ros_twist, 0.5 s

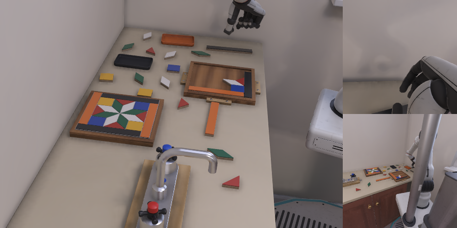R 552 -235 81, 20 -13 -97, -31 -95 6, 15, tips 24 41 155, 24 92 156, 9 62 106, -14 57 94, -30 56 85. Base. Camera 167 1438 768, 29 -79 -54, -92 -39 7

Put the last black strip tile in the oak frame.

twist: {linear: {x: 0.020, y: 0.012, z: -0.028}, angular: {x: 0.10, y: 0.29, z: 0.63}}
gripper: {position: 0.015}
thumb: {thumb_x: 0.000, thumb_y: 0.000, thumb_z: 0.000}
index: {index_x: 0.000, index_y: 0.000, index_z: 0.000}
middle: {middle_x: 0.000, middle_y: 0.000, middle_z: 0.000}
ring: {ring_x: 0.000, ring_y: 0.000, ring_z: 0.000}
little: {little_x: 0.000, little_y: 0.000, little_z: 0.000}
cmd_vel: {linear: {x: 0.000, y: 0.000}, angular: {z: 0.000}}
